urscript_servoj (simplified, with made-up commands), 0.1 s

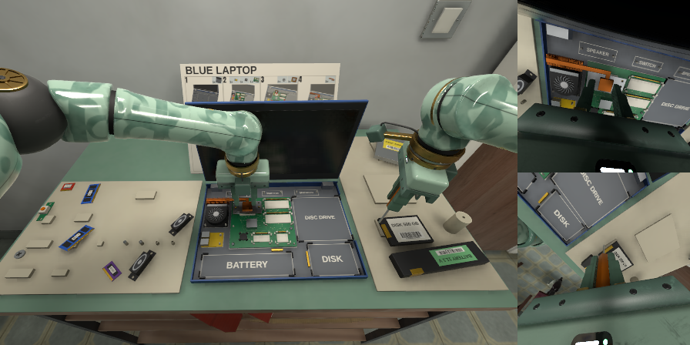R joints 86 62 -77 121 125 -117 28, 414 -277 138, 0 0 -100, 94 -35 0, 17. L joints 102 11 -115 86 118 -79 96, 486 28 45, 0 0 -100, 1 -100 0, 31. Torso joints 323. Base. Head -1 47. Camera 151 -2 509, 68 -1 -74, -1 -100 0
right: servoj([1.4961, 1.0817, -1.3463, 2.1101, 2.1892, -2.0396, 0.4863])
right: rq_move(216)
left: servoj([1.7796, 0.1875, -1.9994, 1.5003, 2.0678, -1.3754, 1.6749])
left: rq_move(183)
set_torso([0.323])
set_base([0.000, 0.000, 0.0000])
set_head([-0.0136, 0.8251])

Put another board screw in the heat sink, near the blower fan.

right: servoj([1.4972, 1.0809, -1.3469, 2.1110, 2.1898, -2.0405, 0.4887])
right: rq_move(221)
left: servoj([1.8441, 0.2980, -2.0152, 1.6706, 2.0167, -1.3584, 1.7309])
set_base([0.000, 0.000, 0.0001])
set_head([-0.0159, 0.8262])
